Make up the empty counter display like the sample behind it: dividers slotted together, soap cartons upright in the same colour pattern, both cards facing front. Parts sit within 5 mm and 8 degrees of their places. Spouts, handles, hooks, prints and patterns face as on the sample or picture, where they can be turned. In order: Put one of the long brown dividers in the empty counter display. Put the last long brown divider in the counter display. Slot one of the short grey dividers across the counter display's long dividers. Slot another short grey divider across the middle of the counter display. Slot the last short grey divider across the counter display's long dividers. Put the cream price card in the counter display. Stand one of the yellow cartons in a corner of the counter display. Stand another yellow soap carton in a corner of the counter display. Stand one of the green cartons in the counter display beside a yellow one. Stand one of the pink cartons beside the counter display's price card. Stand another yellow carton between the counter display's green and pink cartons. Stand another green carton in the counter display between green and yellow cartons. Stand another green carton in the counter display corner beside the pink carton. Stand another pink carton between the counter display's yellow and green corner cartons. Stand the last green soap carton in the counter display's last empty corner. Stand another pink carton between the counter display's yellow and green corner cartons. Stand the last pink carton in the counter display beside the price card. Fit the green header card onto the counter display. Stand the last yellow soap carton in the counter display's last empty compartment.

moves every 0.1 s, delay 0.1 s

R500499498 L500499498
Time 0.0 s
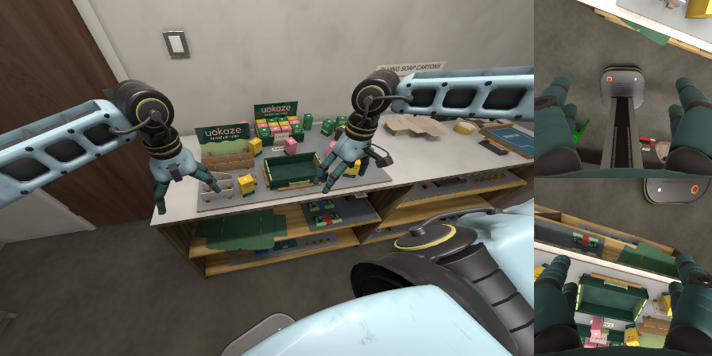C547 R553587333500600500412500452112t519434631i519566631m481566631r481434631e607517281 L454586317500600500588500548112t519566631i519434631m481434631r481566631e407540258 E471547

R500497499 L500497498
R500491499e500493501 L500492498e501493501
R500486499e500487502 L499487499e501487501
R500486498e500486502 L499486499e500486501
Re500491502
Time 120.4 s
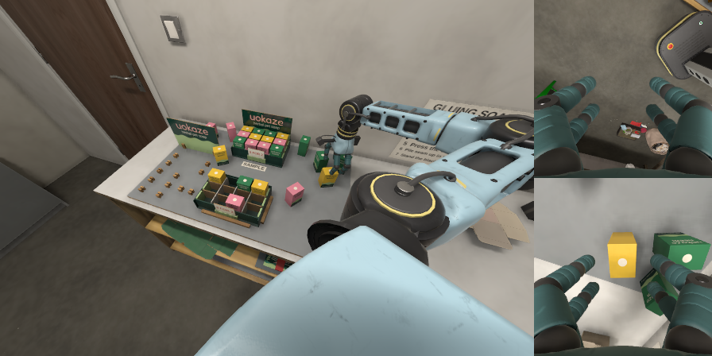C550 R566620367500600500493500600060t519462631i519538631m481538631r481462631e603548302 L372593220501600500600499509058t518537631i519463631m481463631r481537631e402549151 E454550

hold
hold
hold
R500506498t500505500i500495500m500495500r500505500
R500513498500499500500
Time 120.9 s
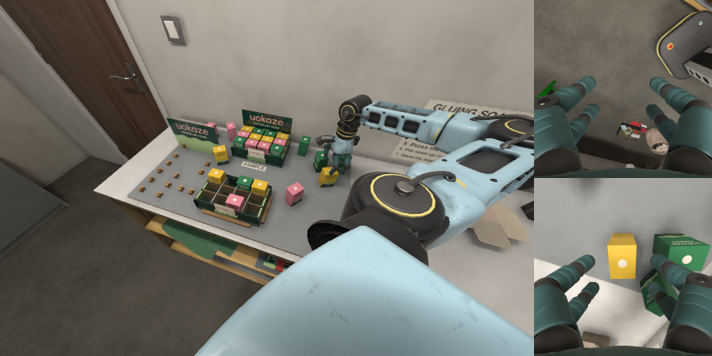C550 R565620367500600500493500600060t519462631i519538631m481538631r481462631e603548302 L372593220501600500600499509058t518537631i519463631m481463631r481537631e402549151 E454550

R500519498t500505500i500495500
R500519499t500505500i500495500m500495500r500505500
R501516499t500505500i500495500m500495500r500505500
R501512499t500505500i500495500m500495500r500505500
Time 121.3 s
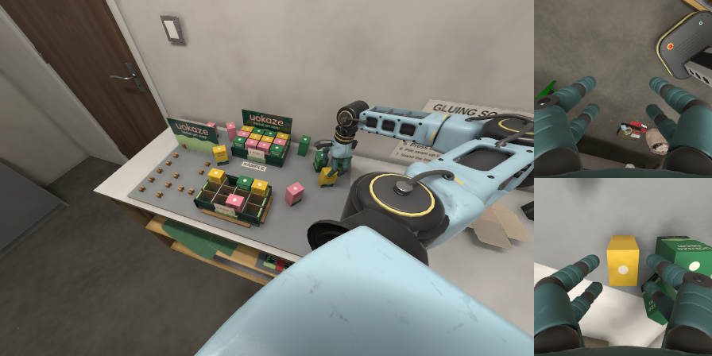C550 R565625366500600500492500600050t519467631i519533631m481533631r481467631e603548303 L372593220501600500600499509058t518537631i519463631m481463631r481537631e402549151 E454550

Rt500505500i500495500m500494500r500506500
Rt500505500i500495500m500494500r500506500
Rt500505500i500495500m500494500r500506500
Rt500502500i500498500m500499500r500506500
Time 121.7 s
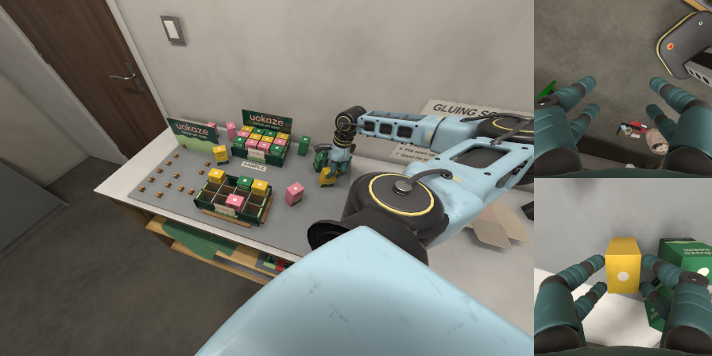C550 R565628366500600500492500600038t519473631i519527631m481527632r481473632e602548304 L372593220501600500600499509058t518537631i519463631m481463631r481537631e402549151 E454550

R500499499t500503499i500494498m500493498r500507498
R500496499t500508498i500487496m500486496r500513496
R500487499t500511497i500482495m500480494r500517494
R500475499i500483495m500482494
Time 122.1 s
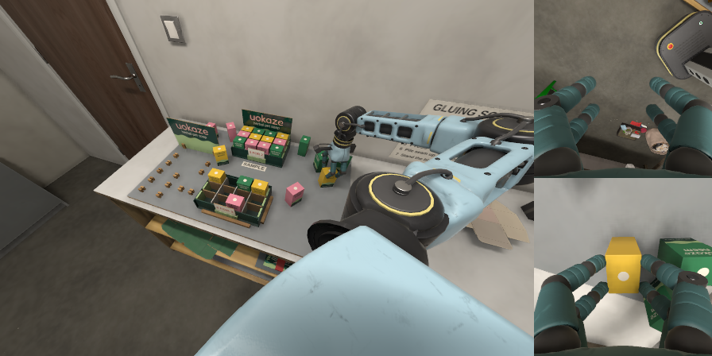C550 R565628366500600500492500600035t519475631i519526631m481526631r481475631e602548304 L372593220501600500600499509058t518537631i519463631m481463631r481537631e402549151 E454550

R497460498500502500500e503500493
R492448497500504500500t500510497e503501493
R481444494500506500500
R470446490500507500500
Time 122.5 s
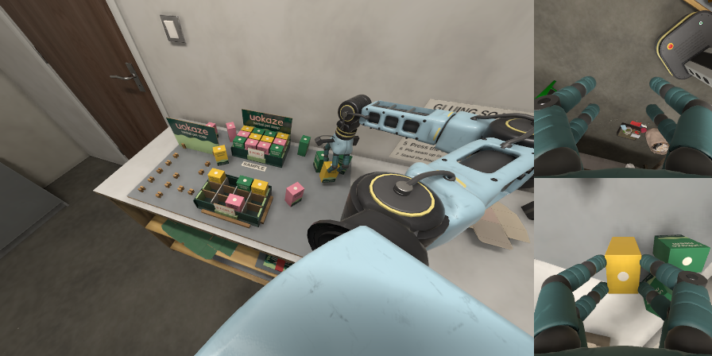C550 R564617366500600500493500600034t519475631i519525631m481525631r481475631e603547302 L372593220501600500600499509058t518537631i519463631m481463631r481537631e402549151 E454550

R457457487500507500500
R447469484500507500500
R440482482499507500500
R437491481499508501500
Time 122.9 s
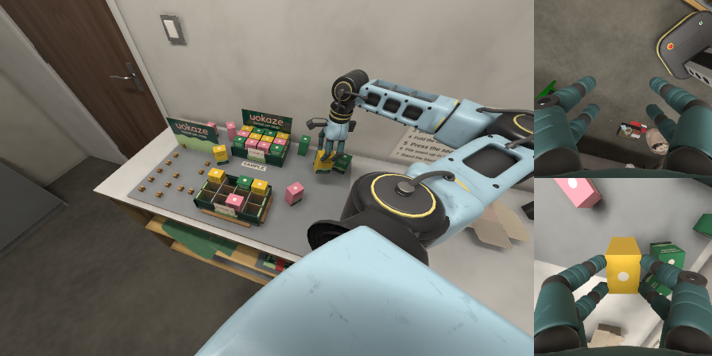C550 R552602363500600500501500600034t519475631i519525631m481525631r481475631e602547305 L372592220501600500600499509058t518537631i519463631m481463631r481537631e401549151 E454550

R435496481499508501500
R435498481500508501500
R435499480500508501500
R435499480500508501500
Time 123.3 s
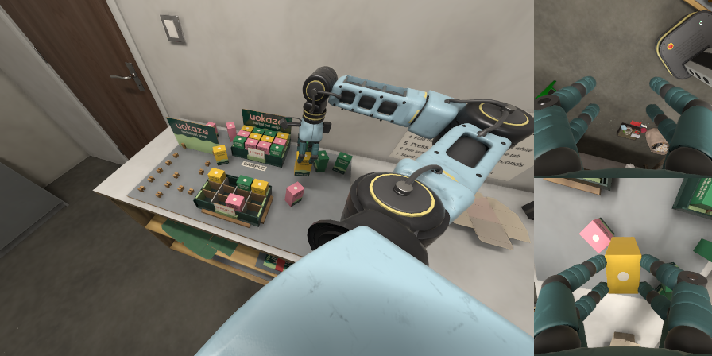C550 R532600357500600500510500599034t519475631i519525631m481525631r481475631e596547315 L372592220500600500600500509058t518537631i519463631m481463631r481537631e402549151 E454550

R435500480500508501500
R435499481500508501500
R435499481500508501500e450508538
R435499481500508501500e446505535
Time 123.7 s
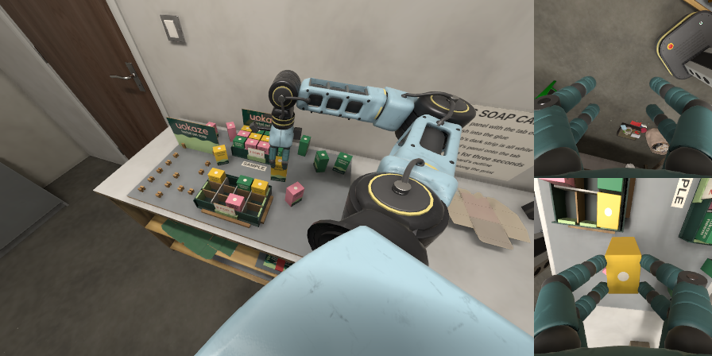C550 R511600351500600500519500598034t519475631i519525631m481525631r481475631e583550328 L372592220500600500600500509058t518537631i519463631m481463631r481537631e402549151 E454550

R436499481500507501500
R439500481500507500500
R448504484500506500500
R460509488
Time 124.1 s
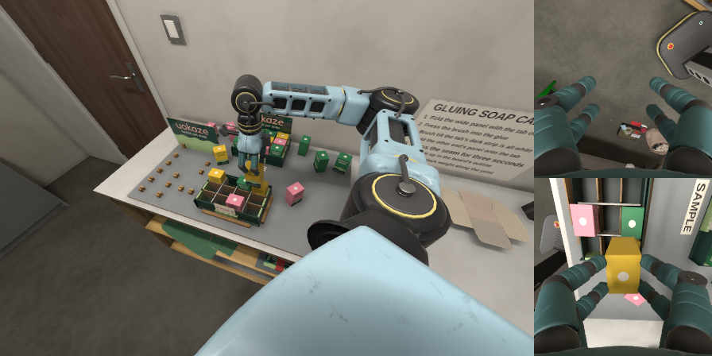C550 R490600345500600499527500596034t519475631i519525631m481525631r481475631e566552339 L372593220500600500600500509058t518537631i519463631m481463631r481537631e402549151 E454550

R476509492501503501500
R489506496
hold
R501500500500500501500
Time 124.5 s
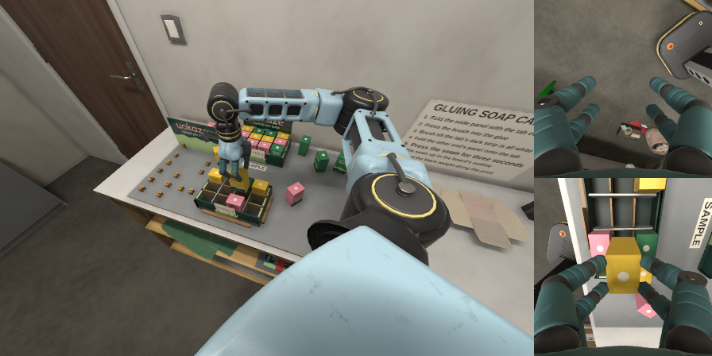C550 R479603342501600500532500595034t519475631i519525631m481525631r481475631e556553342 L372593220501600500600499509058t518537631i519463631m481463631r481537631e403549150 E454550

hold
R501499500
R501501500500499501500
R502506500499499502500
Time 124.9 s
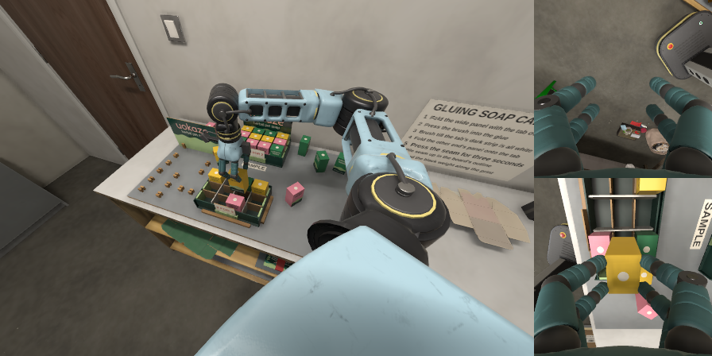C550 R479603342500600500532500595034t519475631i519525631m481525631r481475631e556554342 L372593220501600500600499509058t518537631i519463631m481463631r481537631e402549150 E454550

R504513501498499504500
R506519502496500506500
R507522503495500508500
R507521504494500509500
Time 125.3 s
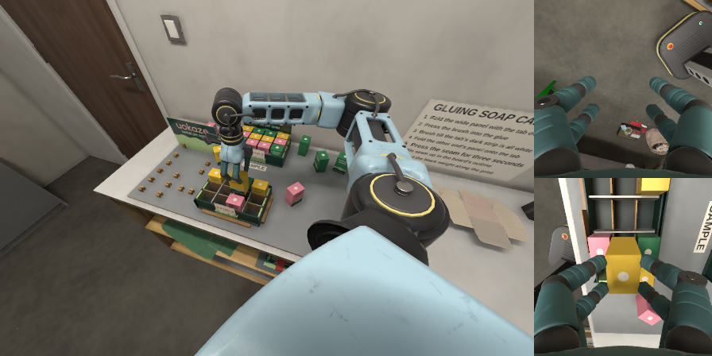C550 R480607343497600498531503595034t519475631i519525631m481525631r481475631e558555341 L372593220501600500600499509058t518537631i519463631m481463631r481537631e402549151 E454550

R506517503496500508500
R504512502
R504507501499500503500
R505504502
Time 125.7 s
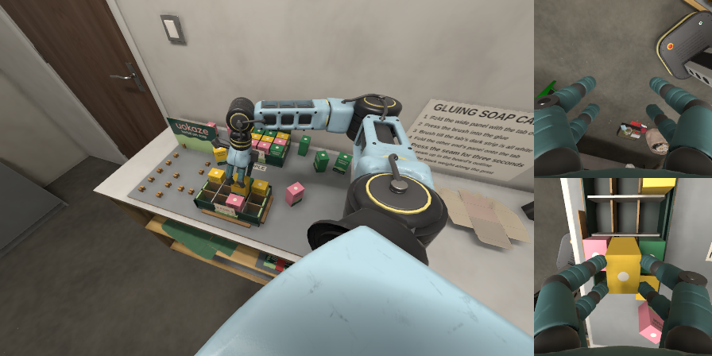C550 R481613344488599493530511595034t519475631i519525631m481525631r481475631e564556339 L372592220501600500600499509058t518537631i519463631m481463631r481537631e402549150 E454550

R504504501501500499500
R501506498503500496500
R496510495504500493500
R493514494505500491500
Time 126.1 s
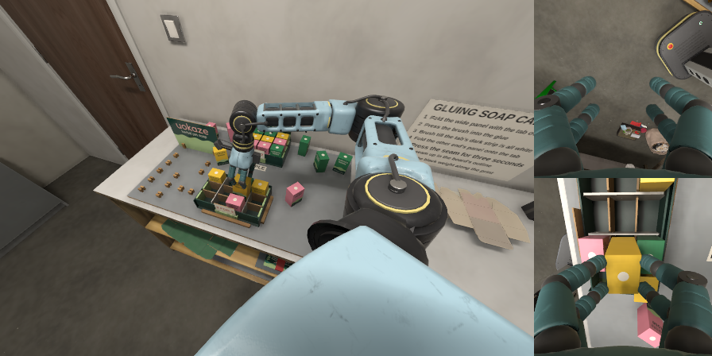C550 R482615344488599493530510595034t519476631i519525631m481525631r481475631e564556339 L372593220501600500600499509058t518537631i519463631m481463631r481537631e402549151 E454550

R492517495505500491500
R494518496505500493500
R497517496
R499512497
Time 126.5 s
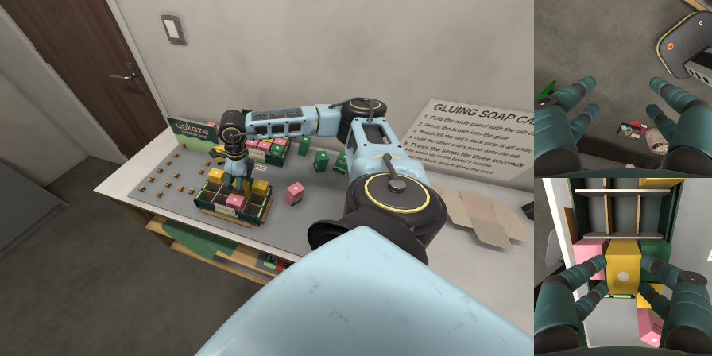C550 R480620343498600498531502595034t519476631i519525631m481525631r481475631e557559341 L372593220501600500600499509058t518537631i519463631m481463631r481537631e402549151 E454550

R500507498
hold
hold
hold
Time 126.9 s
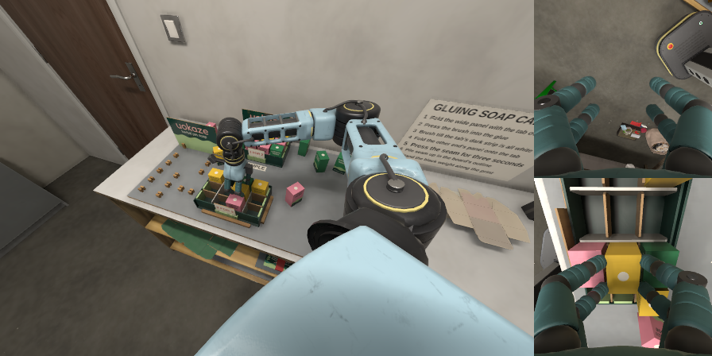C550 R479624342499600500531500595034t519476631i519525631m481525631r481475631e556560341 L372593220501600500600499509058t518537631i519463631m481463631r481537631e402549150 E454550

hold
hold
R501499500
R502499500
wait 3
R501500500t500507498i500487496m500487496r500513496
Rt500503499i500496499m500496499r500504499
Rt500499500i500501500m500501500r500499500
Rt500497500i500503500m500503500r500497500
Rt500495500i500505500m500505500r500495500
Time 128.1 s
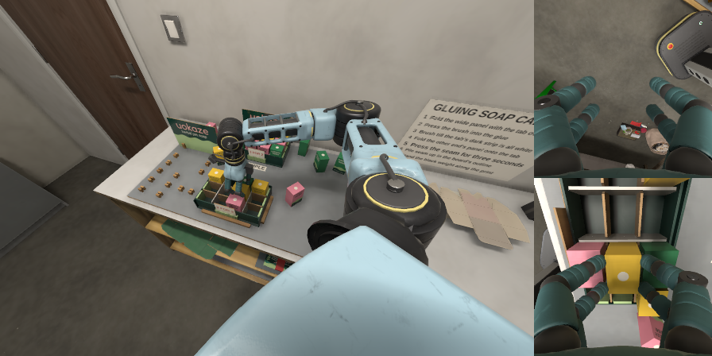C550 R479624343499600500531500595036t519474631i519526631m481526631r481474631e556560341 L372593220501600500600499509058t518537631i519463631m481463631r481537631e402549151 E454550

Rt500487500i500513500m500513500r500487500
Rt500490500i500510500m500515500
Rm500514499r500492500
R501499499m500507500
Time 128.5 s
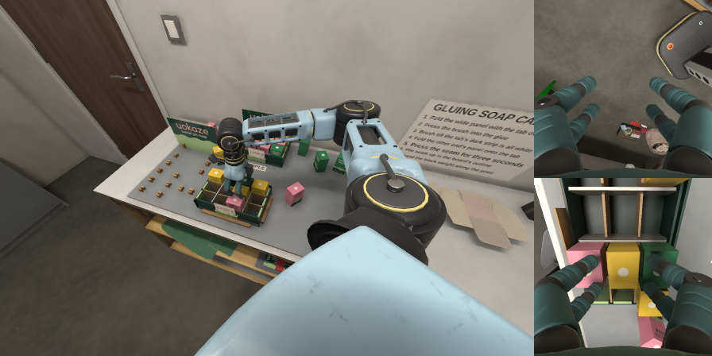C550 R479624343499600500531500595056t519464631i519536631m481536631r481465631e556560341 L372593220501600500600499509058t518537631i519463631m481463631r481537631e402549151 E454550

Rm500499500
hold
R501498500m500496500
R501496500
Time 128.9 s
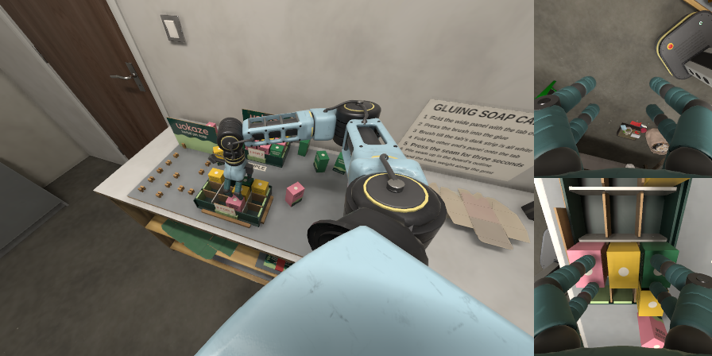C550 R479624343499600500531500595060t519462631i519538631m481540631r481462631e556560341 L372593220501600500600499509058t518537631i519463631m481463631r481537631e402549151 E454550

R502487500
R505478502500502500500
R520477510500507500500
R536482519500513500500
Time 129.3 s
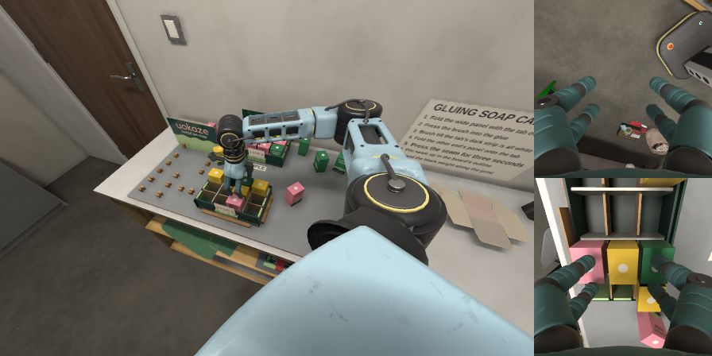C550 R480621343499600500531500595060t519462631i519538631m481538631r481462631e557559341 L372593220501600500600499509058t518537631i519463631m481463631r481537631e402549151 E454550

R552491527500519499500
R560496532500522500500
R563499534500524500500
R563500534500525500500
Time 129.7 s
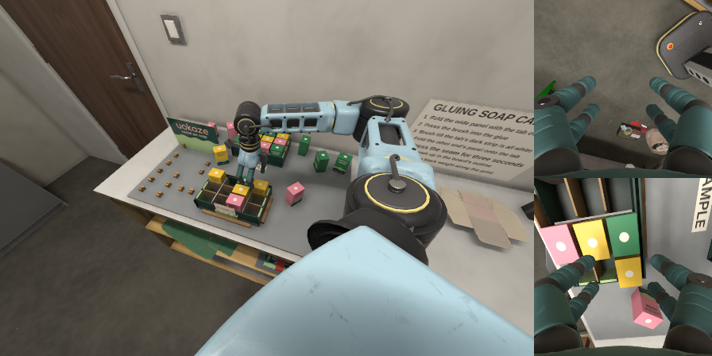C550 R493616350499600500547500588060t519462631i519538631m481538631r481462631e569556337 L372593220501600500600499509058t518537631i519463631m481463631r481537631e402549151 E454550

R562499533500525499500
R561499532500525499500
R560499532500525499500
R560500532500525499500
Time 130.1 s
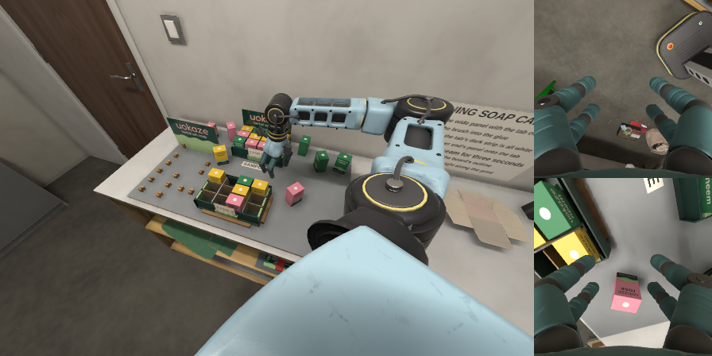C550 R513616361499600500570501572060t519462631i519538631m481538631r481462631e582552329 L372593220501600500600499509058t518537631i519463631m481463631r481537631e402549151 E454550

R560500532500525499500
R560500532501525499500e518496483
R561499533501525499500e515498486
R562499533501525500500
